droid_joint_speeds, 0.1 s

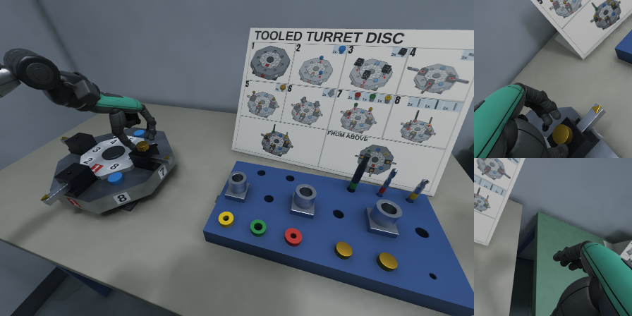R joints 116 87 -56 118 84 -112 48, 372 -401 306, 0 1 -100, 90 -43 0, 96, tips 15 -12 123, 21 106 124, 4 106 125, -13 107 122, -28 104 102. L joints 88 95 -69 115 92 -62 5, 469 387 108, 1 0 -100, -96 27 0, 34, tips 15 -23 124, 24 -71 125, 6 -72 125, -10 -40 66, -22 -39 59. Torso joints 219. Base. Head 17 32. Camera 154 27 383, 72 25 -65, 29 -96 -5

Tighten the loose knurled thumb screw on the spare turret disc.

[0.00, 0.00, 0.00, 0.00, 0.00, 0.00, 0.00, 0.00, 0.000, 0.000, 0.000, 0.000, 0.000, 0.000, 0.000, 0.000, 0.000, 0.000, 0.000, 0.000, 0.000, 0.000, 0.000, -0.03, -0.05, -0.01, -0.04, 0.02, -0.05, 0.01, 0.65, 0.000, 0.000, 0.000, 0.000, 0.000, 0.000, 0.000, 0.000, 0.000, 0.000, 0.000, 0.000, 0.000, 0.000, 0.000, 0.000, 0.000, 0.000, 0.00, 0.00, 0.00]
